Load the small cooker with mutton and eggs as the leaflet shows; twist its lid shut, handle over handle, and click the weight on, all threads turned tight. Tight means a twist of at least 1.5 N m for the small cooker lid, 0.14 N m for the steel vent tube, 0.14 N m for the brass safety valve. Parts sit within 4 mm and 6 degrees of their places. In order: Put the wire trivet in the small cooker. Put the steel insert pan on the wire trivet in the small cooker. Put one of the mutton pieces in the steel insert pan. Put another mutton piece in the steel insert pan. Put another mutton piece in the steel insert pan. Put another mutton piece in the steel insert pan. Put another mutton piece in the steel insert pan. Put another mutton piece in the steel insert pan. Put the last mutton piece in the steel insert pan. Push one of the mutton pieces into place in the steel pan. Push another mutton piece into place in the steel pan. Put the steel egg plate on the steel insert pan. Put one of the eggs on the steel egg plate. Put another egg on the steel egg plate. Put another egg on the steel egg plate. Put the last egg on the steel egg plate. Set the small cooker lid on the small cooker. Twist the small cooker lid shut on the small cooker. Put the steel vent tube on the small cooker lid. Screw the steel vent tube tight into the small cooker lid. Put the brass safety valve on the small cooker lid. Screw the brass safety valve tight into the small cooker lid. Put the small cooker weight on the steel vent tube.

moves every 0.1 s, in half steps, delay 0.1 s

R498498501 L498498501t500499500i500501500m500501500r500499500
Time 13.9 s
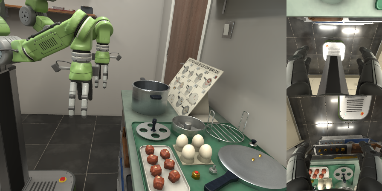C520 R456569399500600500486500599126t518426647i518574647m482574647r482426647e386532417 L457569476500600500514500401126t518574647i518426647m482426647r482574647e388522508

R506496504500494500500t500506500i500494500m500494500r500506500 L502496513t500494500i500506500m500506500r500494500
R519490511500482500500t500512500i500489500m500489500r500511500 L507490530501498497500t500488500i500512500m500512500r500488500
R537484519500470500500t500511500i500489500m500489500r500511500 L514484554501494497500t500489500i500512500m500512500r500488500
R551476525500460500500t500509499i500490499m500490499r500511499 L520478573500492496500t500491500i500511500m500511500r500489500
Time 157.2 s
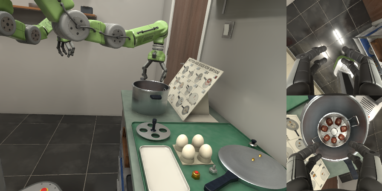C520 R523565501498599490402500522074t518455646i518545646m482545647r482455646e469513454 L372558586508598519591500459040t518528647i518472646m482472646r482528646e354524503

R531488486490484485500
R536488483488482481500
R539488480488480481500
R541488479488480481500
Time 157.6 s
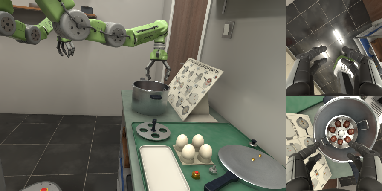C520 R530563498510598483401512510074t518455646i518545646m482545647r482455646e469512455 L372558586508598519591500459040t518528647i518472646m482472646r482528646e354524503

R541488479487482480500
R537492481485482480500
R534502483487482484500
R528520485491486487500
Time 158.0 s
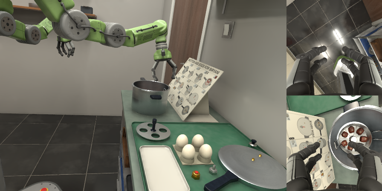C520 R539561494525594476403524495074t518455646i518545646m482545647r482455646e469512455 L372558585508598519591500459040t518528647i518472646m482472646r482528646e354524503

R517550489495492491500
R505574493
R498580496
R499572498
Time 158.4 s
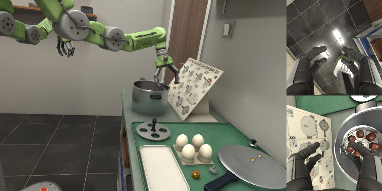C520 R542572492530592474405528489074t518455646i518545646m482545647r482455646e468518454 L372558586508598519591500459040t518528647i518472646m482472646r482528646e354524503

R499558498
R499542498
R498524496
R496514497
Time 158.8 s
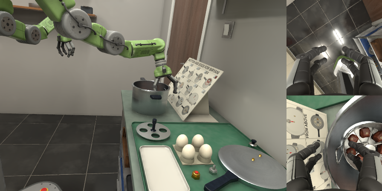C520 R542583493530592474405529489074t518455646i518545646m482545647r482455646e468520454 L372558586508598519591500459040t518528647i518472646m482472646r482528646e354524503

R496510497
R498510496
hold
R499500498
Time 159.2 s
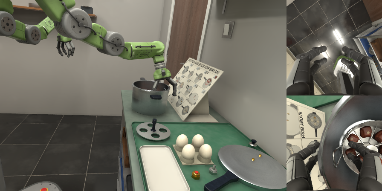C520 R542586493531592474405529489074t518455646i518545646m482545647r482455646e468521454 L372558586508598519591500459040t518528647i518472646m482472646r482528646e354524503

R499500498
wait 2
R498500496
hold
R497500495
R497498495
R496498493
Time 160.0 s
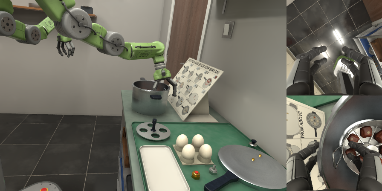C520 R542586492530592475405529489074t518455646i518545646m482544647r482455646e468521454 L372558586508598519591500459040t518528647i518472646m482472646r482528646e354524503

hold
R495500496
hold
hold
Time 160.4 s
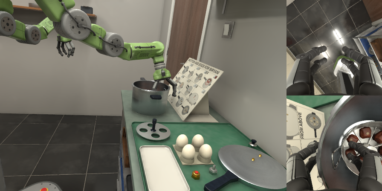C520 R542586492531592475405529489074t518455646i518545646m482544647r482455646e468522453 L372558586508598519591500459040t518528647i518472646m482472646r482528646e354524503

hold
R499494498m500502499
R498490496
R500482496m500502500
R500476491502504499500m500500501
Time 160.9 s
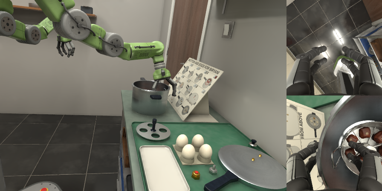C520 R541585492531592475405529489074t518455646i518545646m482545646r482455646e467522453 L373558586508598519591500459040t518528647i518472646m482472646r482528646e354524503

R501480484504516503500
R499490476506528504500m500499500
R501494472507534505500
R501498468507536505500
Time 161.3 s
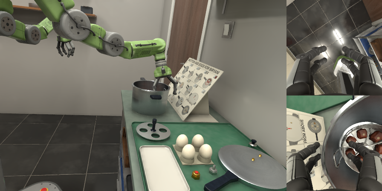C520 R542582489526593474404528502074t518455646i518545646m482545647r482455646e469521452 L372558586508598519591500459040t518528647i518472646m482472646r482528646e354524503

R501500466508538507500
R497502468510538506500
R492500468509538504500
R491500469509538504500
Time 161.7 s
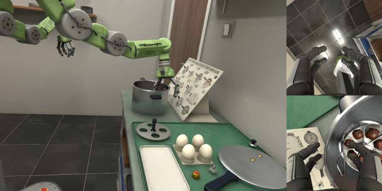C520 R541582483515595474407523529074t518455646i518545646m482545647r482455646e472520449 L373558586508598519591500459040t518528647i518472646m482472646r482528646e354524503

R490502467507536505500
R488502468508536507500
R486504469508538507500
R485504472509538504500
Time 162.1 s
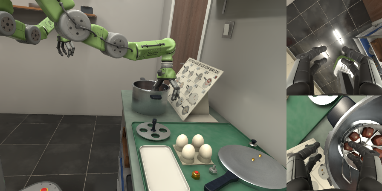C520 R539583477505597477417517554074t518455646i518545646m482545647r482455646e474522444 L372558585508598519591500459040t518528647i518472646m482472646r482528646e354524503

R484506472509536504500
R481504476507534505500
R483508480505528506500
R487514484505520504500
